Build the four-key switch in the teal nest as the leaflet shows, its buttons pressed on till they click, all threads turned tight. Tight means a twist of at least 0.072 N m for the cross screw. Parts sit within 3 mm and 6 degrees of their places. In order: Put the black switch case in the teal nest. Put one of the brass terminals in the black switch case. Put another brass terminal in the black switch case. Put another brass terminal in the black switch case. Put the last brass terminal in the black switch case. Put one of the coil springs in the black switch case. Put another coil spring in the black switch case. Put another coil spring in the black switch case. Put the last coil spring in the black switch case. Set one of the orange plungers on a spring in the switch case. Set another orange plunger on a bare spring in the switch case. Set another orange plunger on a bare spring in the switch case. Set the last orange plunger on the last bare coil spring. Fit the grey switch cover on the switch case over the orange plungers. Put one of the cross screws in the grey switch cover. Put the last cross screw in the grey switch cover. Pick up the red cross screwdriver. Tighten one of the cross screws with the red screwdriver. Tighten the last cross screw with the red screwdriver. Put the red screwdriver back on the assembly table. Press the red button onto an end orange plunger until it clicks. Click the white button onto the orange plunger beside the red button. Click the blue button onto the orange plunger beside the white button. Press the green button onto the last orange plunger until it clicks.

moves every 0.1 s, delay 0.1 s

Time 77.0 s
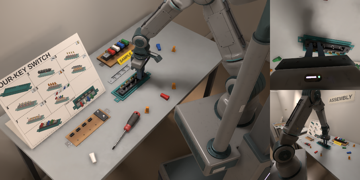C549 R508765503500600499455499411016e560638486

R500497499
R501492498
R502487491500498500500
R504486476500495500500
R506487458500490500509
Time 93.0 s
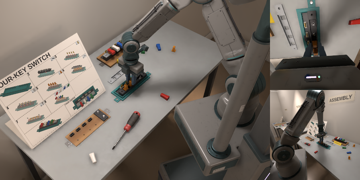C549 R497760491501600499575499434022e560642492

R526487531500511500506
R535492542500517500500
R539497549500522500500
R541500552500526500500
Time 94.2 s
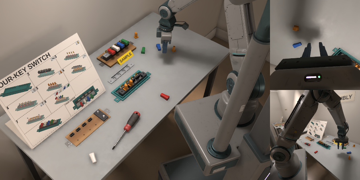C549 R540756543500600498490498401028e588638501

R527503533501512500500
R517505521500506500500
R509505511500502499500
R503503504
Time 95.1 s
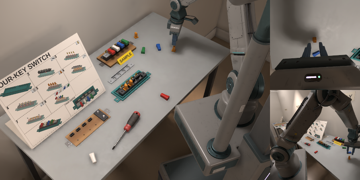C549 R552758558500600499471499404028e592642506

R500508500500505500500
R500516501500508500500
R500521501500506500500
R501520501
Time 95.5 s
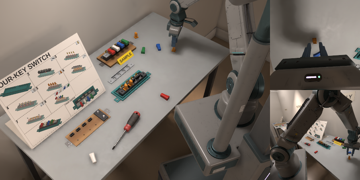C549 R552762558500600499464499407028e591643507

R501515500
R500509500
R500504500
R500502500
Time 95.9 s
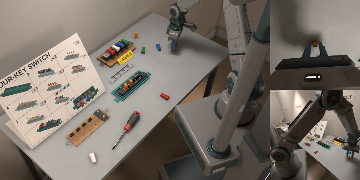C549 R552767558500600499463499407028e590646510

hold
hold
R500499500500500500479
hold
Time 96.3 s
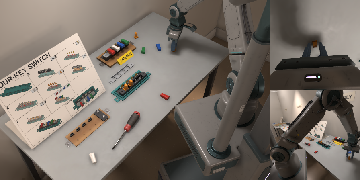C549 R553768558500600499463499407028e590646510

R500500500
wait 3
R498494497
R495489493500498500500
R485486481500493500500
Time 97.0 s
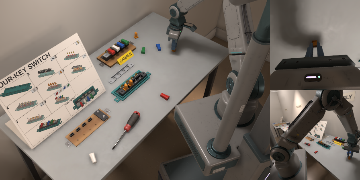C549 R552767558500600499463499407013e590646510

R475487469500486500500
R465489457500478500500
R460491451500472500500
R458493448499468500500
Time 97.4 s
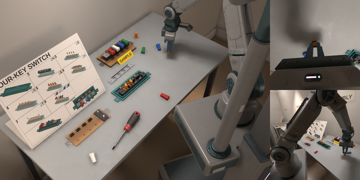C549 R543762547500600499481499402013e587641504

R458493447499465500500
R458493447499464501500
R458493447500464501500
R458493447500466500500
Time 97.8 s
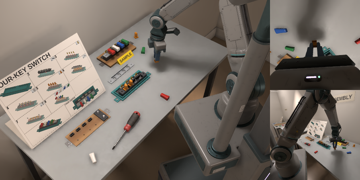C549 R526759526501600499529499404013e580638498

R458493448500468500500
R461495453499474500500
R468497460499481500500
R478501472500489500500
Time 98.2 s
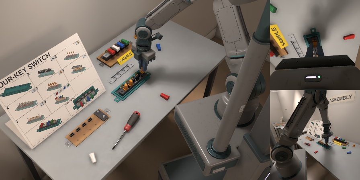C549 R509756505501600499568499426013e571638494

R488503484500495501500
R495503493
R498501498
hold
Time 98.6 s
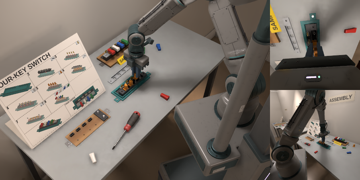C549 R502757497500600499575499434013e567639493

hold
hold
R500501500
R500502500
R500503500
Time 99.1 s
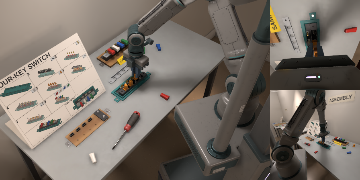C549 R502757497500600499575499434013e566639493

R500505500
R500506500
R501506500
R501506500
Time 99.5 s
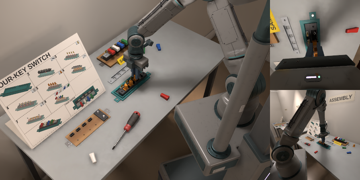C549 R502759497500600499575499434013e565640493

R500506500
R500506500
hold
hold
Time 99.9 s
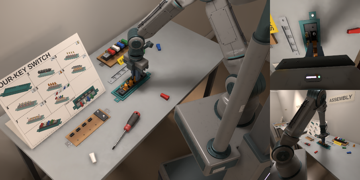C549 R502762497500600499575499434013e564641494

R500501499
R500501500500500500510
hold
hold
hold
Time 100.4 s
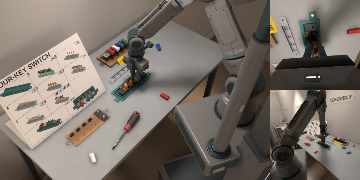C549 R502762497500600499575499434023e564641494

R500499499
R500493500
R500486502
R500480514500501500500e512495503
R500477530500502500505e515498509
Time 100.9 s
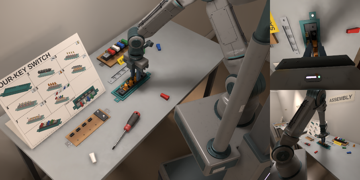C549 R502759497500600499575499434023e565640493

R500483549500504500500e514506517
R500492562500505500500
R500499568500506500500
R500500569500507500500
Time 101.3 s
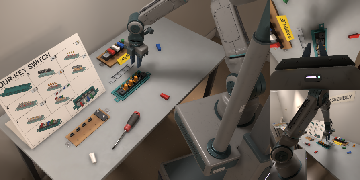C549 R502753515500600499572499430028e571642499

R501501568500507500500
R500501568500507500500
R500501569501507500500
R499501568501507500500
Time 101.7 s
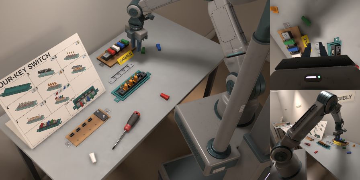C549 R502753543500600498564498424028e571652510

R500501568501507500500
R500502567500506500500
R500504562501505500500
R499507553501504500500
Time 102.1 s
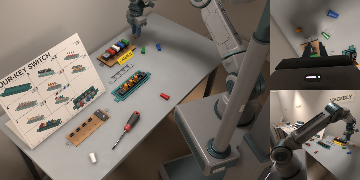C549 R503753571500600498557498418028e567668519

R499510536
R500511519501501500500
R500508507
hold
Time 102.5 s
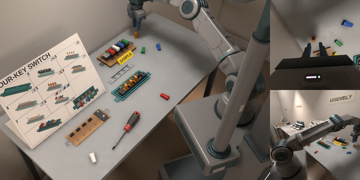C549 R503757587500600498554498416028e561684524

hold
R499500500
hold
hold
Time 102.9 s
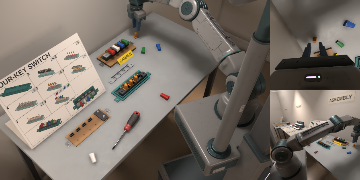C549 R503758587500600499554499416028e561685524

hold
R499508501500501500500
R499516502500503500500
R499521502
R500519501
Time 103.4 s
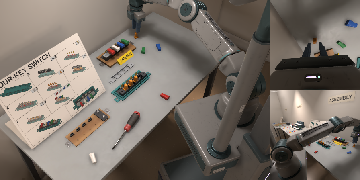C549 R502761588500600499552499415028e560687524

R500515500
R500509500
R500504500
R501502500
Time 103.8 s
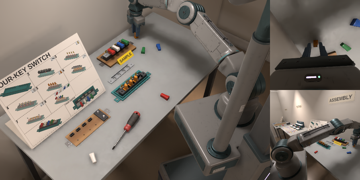C549 R502767588500600499551499414028e559691524

hold
R501500500500500500479
hold
R500500500
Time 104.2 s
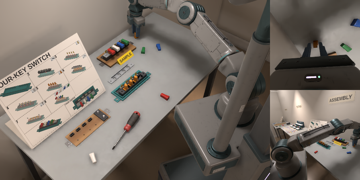C549 R502768588500600499551499414019e559691525

hold
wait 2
R500494497500501500500
R500489491500505500500
R501485477500515500500
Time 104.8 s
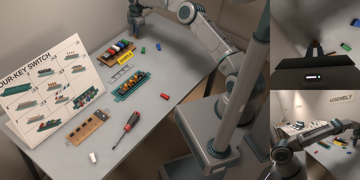C549 R502767588500600499551499414013e560690524

R503487463500527500500
R504489454500537500500e515449486
R504492451499543500500e510454481
R504495453499546500500
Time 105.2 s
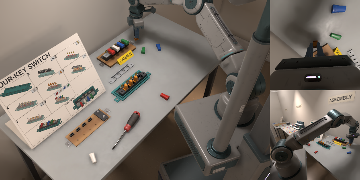C549 R503762574500600500520500402013e564673520

R503496456499546500500
R503495459500546500500
R503496461500547500500
R502496461500547500500
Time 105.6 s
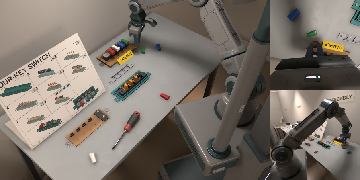C549 R504760556500600499456499410013e564657510

R502496461499546500500
R503496461499546500500
R503496461499547499500
R503496460500547499500
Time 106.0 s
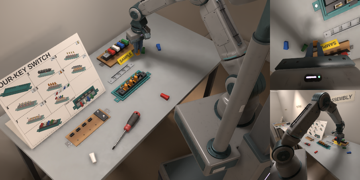C549 R505759540500600499410499456013e561647498

R503496459500546500500
R504495456500546500500
R504495453500545500500
R503496452500541500500
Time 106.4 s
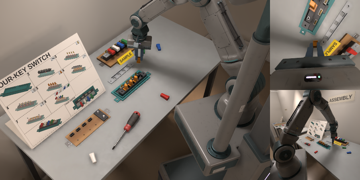C549 R507757523500600499402500520013e558639485

R503498454500535500500
R503501467499523499500
R502503480500512499500
R501503492
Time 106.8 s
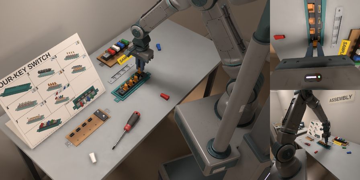C549 R508756506500600499423501564013e556633472

R500502496500501500500
hold
hold
hold
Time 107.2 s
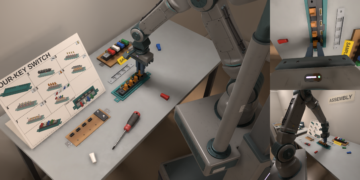C549 R508757503501600499425501567013e556633470

hold
R500501500
R500502500
R500504500
R500506500
R500506500
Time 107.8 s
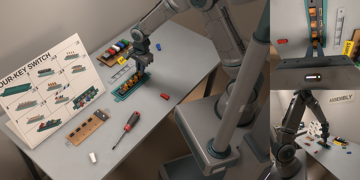C549 R508758503501600499425501566013e555634471

R500506500
R500506500
R500506500
R500504500
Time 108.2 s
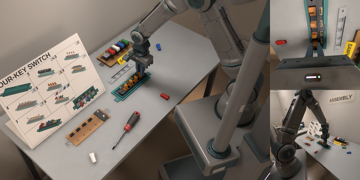C549 R508761503501600499425501566013e554635472

R500502500
hold
hold
R500500500500500500510
hold
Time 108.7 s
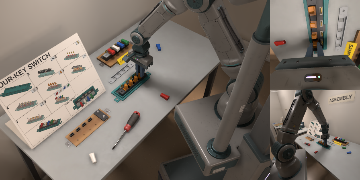C549 R508762503501600499425501566013e553636472

hold
hold
R500497500
R500492500
R494486504
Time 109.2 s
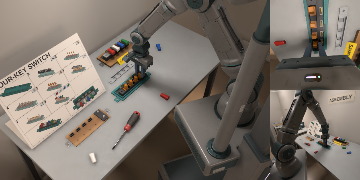C549 R508762503501600499425501566023e553635472

R484483510
R470486517500499500513
R457493523500498500500
R454503525
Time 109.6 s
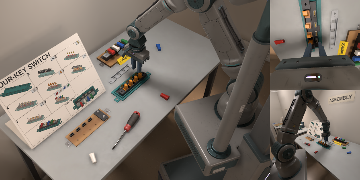C549 R501756507501600499425501566032e553636472

R460513522500499500500e475529520
R474517515500499501500e482524517
R488516508
R496510502
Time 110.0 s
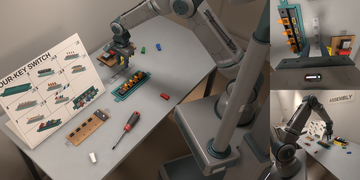C549 R486760516501600499424502565036e543647479

R499505500
R500502500500500500500
hold
R500500500
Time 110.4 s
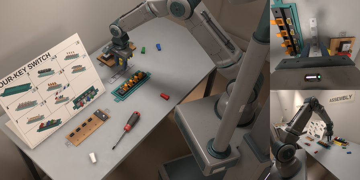C549 R485763517500600499424501564036e542649480

hold
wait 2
R500508500
R500516501
R500521501
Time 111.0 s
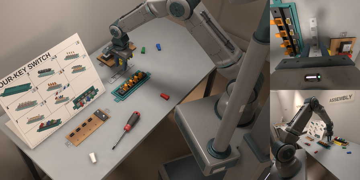C549 R484764517500600499424501564036e541649480

R501519500
R501514500
R500510499
R500505500
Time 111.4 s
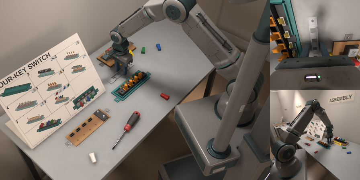C549 R485772517501600499424501564036e539653482

R500502500
hold
R500500500500500500479
hold
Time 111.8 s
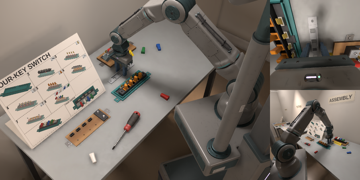C549 R485772517500600499424501565033e538654482

hold
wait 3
R501494500
R502488498
R507479490
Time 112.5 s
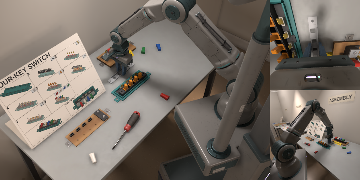C549 R485771517500600499424501565024e538653482

R513473480500501500500
R520469468
R526471461500501500500
R527478460500501500500
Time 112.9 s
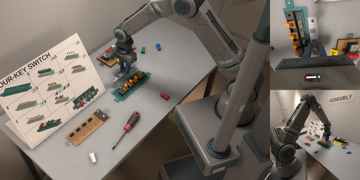C549 R491760507500600499424501565024e544644476

R524486466
R515497478499501499500
R508504488
R502505496
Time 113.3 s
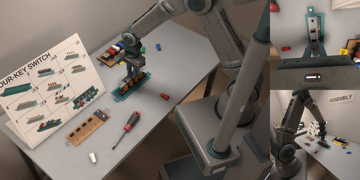C549 R499756495500600499425501566024e552634467

R500502499
R500501500
hold
hold
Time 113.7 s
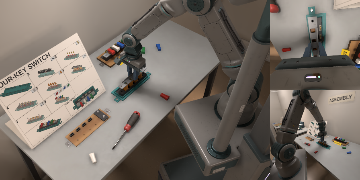C549 R499757494501600499425501566024e552635467

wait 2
R500501500
R500503500
R500505500
R501506500
R501506500
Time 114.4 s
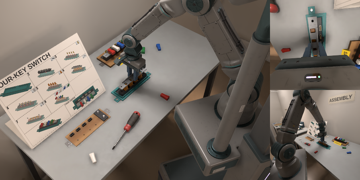C549 R499758494501600499425501566024e551635467

R500506500
R500506500
R500506500
R500506500
